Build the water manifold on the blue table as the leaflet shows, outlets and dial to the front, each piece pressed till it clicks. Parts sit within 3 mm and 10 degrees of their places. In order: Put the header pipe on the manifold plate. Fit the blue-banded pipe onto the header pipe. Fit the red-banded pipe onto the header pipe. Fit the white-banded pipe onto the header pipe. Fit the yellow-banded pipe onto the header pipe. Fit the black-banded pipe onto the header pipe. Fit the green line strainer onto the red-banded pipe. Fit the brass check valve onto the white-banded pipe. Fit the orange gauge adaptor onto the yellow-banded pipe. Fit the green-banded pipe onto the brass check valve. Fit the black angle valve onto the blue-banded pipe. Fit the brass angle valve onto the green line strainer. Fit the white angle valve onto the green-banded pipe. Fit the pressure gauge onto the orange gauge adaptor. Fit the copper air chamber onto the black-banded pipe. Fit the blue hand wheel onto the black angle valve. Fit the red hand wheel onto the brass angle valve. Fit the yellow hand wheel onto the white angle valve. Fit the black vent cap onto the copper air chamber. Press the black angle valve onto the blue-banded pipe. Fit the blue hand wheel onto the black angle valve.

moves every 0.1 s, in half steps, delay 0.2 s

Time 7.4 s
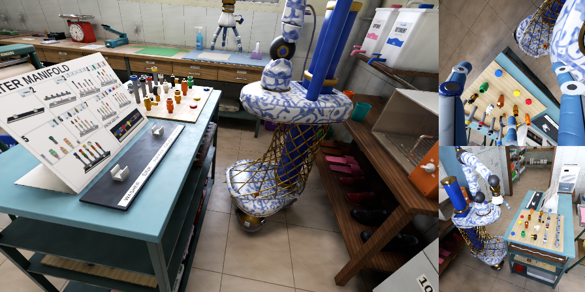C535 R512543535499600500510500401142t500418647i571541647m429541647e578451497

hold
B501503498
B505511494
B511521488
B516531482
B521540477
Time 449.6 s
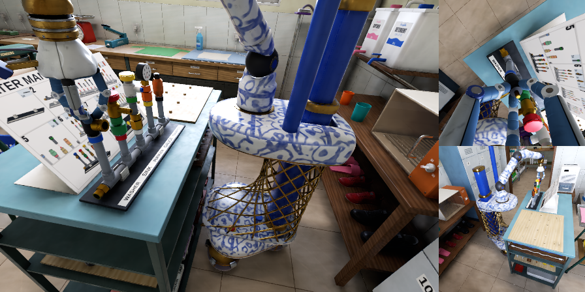C535 R435549343496600507467492594016t500489643i518511647m487511647e498475392

hold
hold
R498498499493502495500t500512493i479488487m520488487
R496496499486504491500t500504498i492496497m507496497
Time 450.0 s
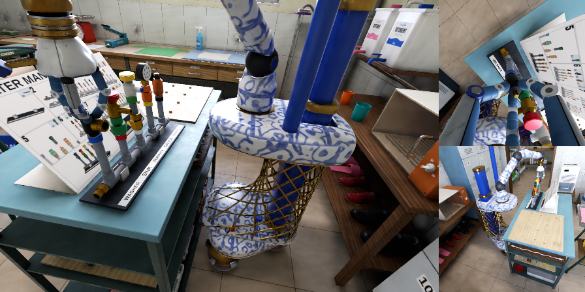C535 R435549343496600507467492594016t500488644i517510647m487509647e498475392

R496498499489504494500t500499500i501500500m499500500
Rt500499500i501501500m499500500
R500500500498500499500t500498500i501501500m498501500
Rt500498500i501501500m498501500
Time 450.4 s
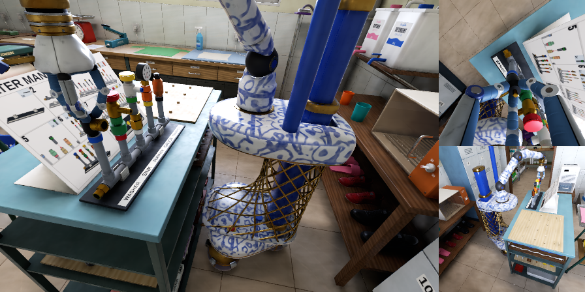C535 R434548343500600501469499595018t500487645i518511647m486510647e496475394

Rt500494500i504502499m493503499
Rt500493501i504501499m493502500
Rt500493502i502500500
Ri499499500
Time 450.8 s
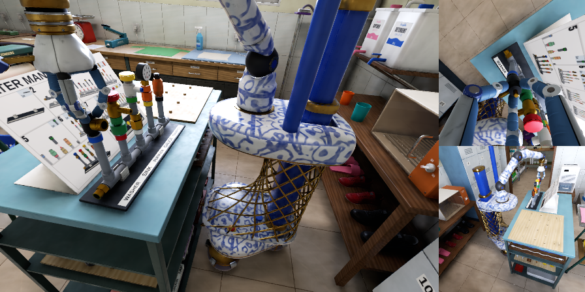C535 R434548343500600500469500595024t500484645i520513647m483512647e496475394

Rt500500501i497498500m502498500
Rt500504501i495497500m504497500
Rt500505500i495497500m504497500
Rt500505500i495497500m505497500
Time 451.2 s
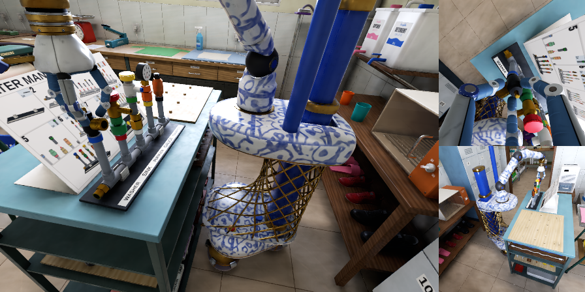C535 R434548343500600500469500595032t500477646i521512647m479513647e496475394

Rt500506500i500500499m505497500
Rt500505500i500500499m505497500
Rt500505500m500500499
Rt500504498i493496497m506496497
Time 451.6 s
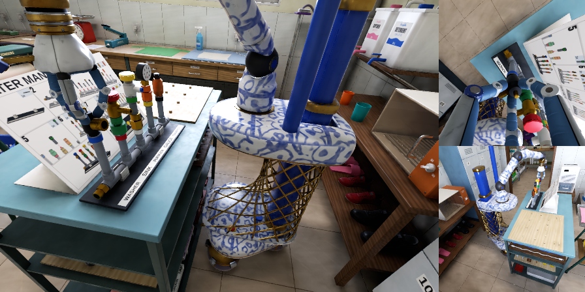C535 R434548343500600500469500595021t500484647i519510648m483509647e496475394

Rt500505497i490495496m509494495
R500500500t500505497i490495496m510494496
hold
Ri490495496m510495495
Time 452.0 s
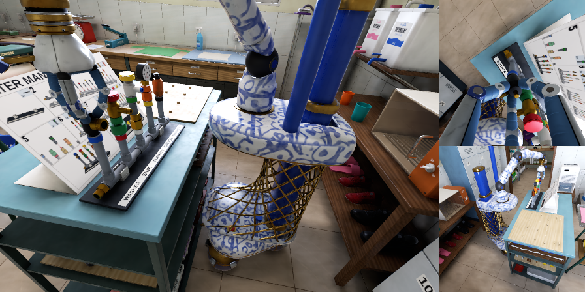C535 R434548343500600500469500595018t500487646i518510647m484509647e496475394

hold
Rt500505498i489495496m511495495
Rt500506497i488495495m512494494
Rt500507497i486494494m513494494
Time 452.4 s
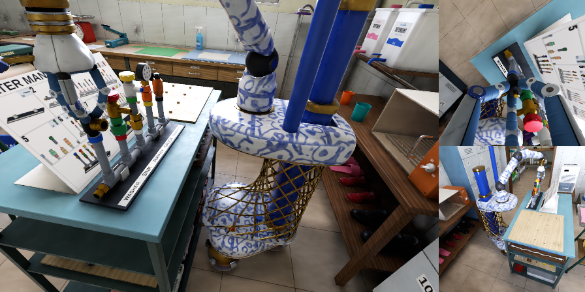C535 R434548343501600500469500595017t500488646i518510647m485508647e496475394

Rt500508496i485494493m514493493
Ri484493492m516493492
Rt500509496i483492492m517492491
Rt500509495i482492491m518491490
Rt500510495i481491490m519491490
Rt500511494i480491489m520490488
R500496500i478490488m521490488
R500492500t500512494m522490487
R500488500t500513493i476489487m524489486
R500486500500498500500i475488486m525488485
R500490500500486500500t500514492i474488485m526488484
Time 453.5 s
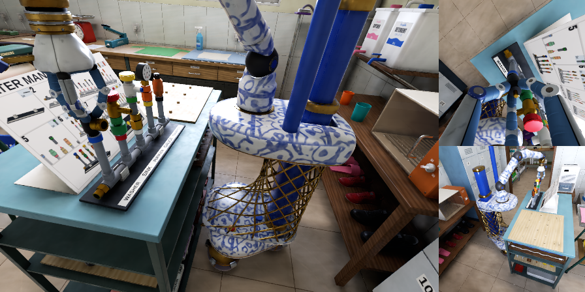C535 R434548343501600500469500595017t500489645i518510647m485508647e496475394

R500498500500472500500i474487484m526488483
R500500500500464500500t500511494i478489487m523491486
R500500500498462499500
R500500500498462499500
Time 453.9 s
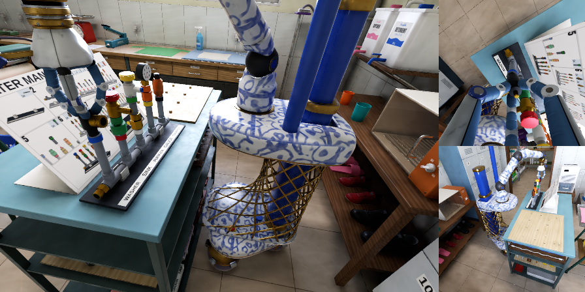C535 R434546343500600501459500591016t500490645i518510647m484508647e496475394

R500498500497464501500m524491486
R501498498499468502500t500512493i475488485m526490484
R501500498500472500500t500511494i476489486m525491485
R500500500500484500500t500513493i474488484m528489483
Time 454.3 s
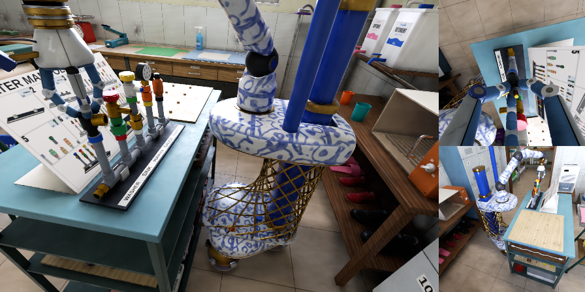C535 R434546343500600500435500576016t500489645i518510647m484508647e495474396

R498500499498494499500t500515491i471486481m530488480
Rt500516491i470486480m531488479
Rm531488480
hold
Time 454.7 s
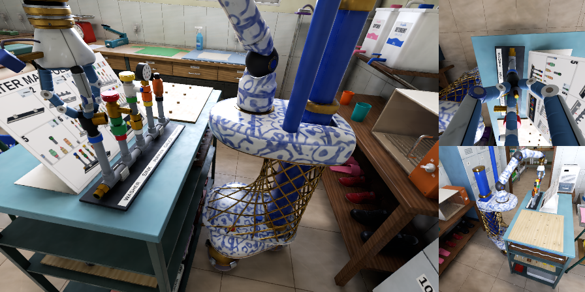C535 R435546343500600501425500567016t500490645i518510647m485508647e495474396

Rt500517490i473484482m528484481
hold
hold
R508500496504502512500
